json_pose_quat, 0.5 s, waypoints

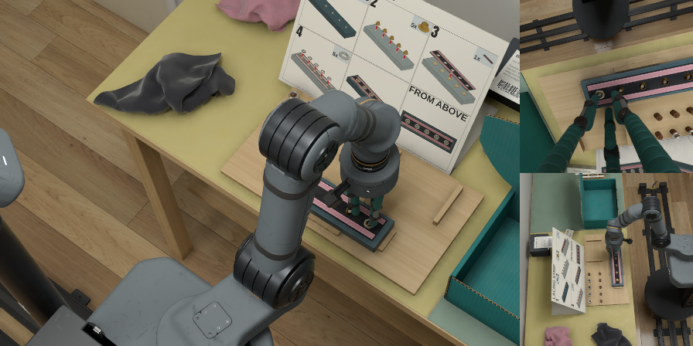R 462 -55 914, 1 0 -100, -51 86 -1, 30. Camera -179 -441 2362, 35 36 -86, 60 -79 -8
{"arm": {"position": [0.462, -0.055, 0.914], "rotation": [0.004, -0.262, 0.965, -0.003], "gripper": 0.030}}

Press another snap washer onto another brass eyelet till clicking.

{"arm": {"position": [0.602, 0.092, 0.913], "rotation": [0.003, -0.261, 0.965, -0.002]}}
